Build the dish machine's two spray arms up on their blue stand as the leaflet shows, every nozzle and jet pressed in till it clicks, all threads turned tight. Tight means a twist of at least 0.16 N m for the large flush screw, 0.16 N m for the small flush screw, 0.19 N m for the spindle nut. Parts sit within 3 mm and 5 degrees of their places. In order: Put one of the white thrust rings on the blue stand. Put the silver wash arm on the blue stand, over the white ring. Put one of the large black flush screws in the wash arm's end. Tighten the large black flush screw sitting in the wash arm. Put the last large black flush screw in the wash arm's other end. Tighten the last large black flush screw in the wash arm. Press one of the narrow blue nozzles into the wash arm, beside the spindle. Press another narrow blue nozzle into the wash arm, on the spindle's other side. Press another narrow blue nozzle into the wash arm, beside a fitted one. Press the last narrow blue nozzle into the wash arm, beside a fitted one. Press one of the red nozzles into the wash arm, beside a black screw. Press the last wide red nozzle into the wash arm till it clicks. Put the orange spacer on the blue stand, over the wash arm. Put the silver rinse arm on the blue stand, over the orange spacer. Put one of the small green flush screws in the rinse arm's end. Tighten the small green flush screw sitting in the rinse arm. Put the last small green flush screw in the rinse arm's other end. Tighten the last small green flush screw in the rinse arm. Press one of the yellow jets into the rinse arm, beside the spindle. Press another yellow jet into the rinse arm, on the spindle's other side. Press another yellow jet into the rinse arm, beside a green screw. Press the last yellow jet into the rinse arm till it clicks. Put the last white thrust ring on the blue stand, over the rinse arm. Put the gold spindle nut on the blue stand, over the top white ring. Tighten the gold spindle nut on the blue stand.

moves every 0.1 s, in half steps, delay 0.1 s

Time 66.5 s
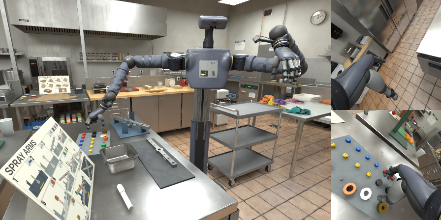C515 R390606525500600500408500461059t515510625i524584625m506584626r490540567l479539559e437502588 L625518447500600500507500600096t515512623i521394624m504394625r487393622l472396602e687509509

hold
hold
hold
R498500501
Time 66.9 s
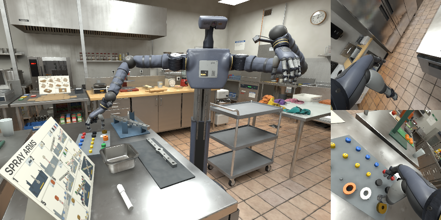C515 R389606525500600500408500461059t515510625i524584625m506584626r490540567l479539559e437502588 L625518447500600500507500600096t515512623i521394624m504394625r487393622l472396602e687509509

hold
hold
R499502498i500499500m500499500
R490514492t500508500i500491500m500490500
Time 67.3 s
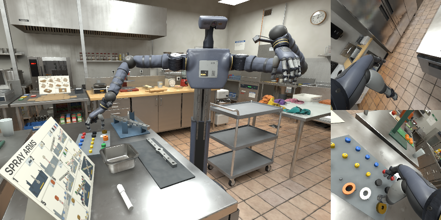C515 R389606525500600500408500461059t515510625i524584625m506584626r490540567l479539559e437502587 L625518447500600500507500600096t515512623i521394624m504394625r487393622l472396602e687509509

R482524488t500511500i500488500m500488500
R479532488t500511500i500493500m500494500
R483538490t500504500i499495500m500496500
R491534494t500499500i499499500
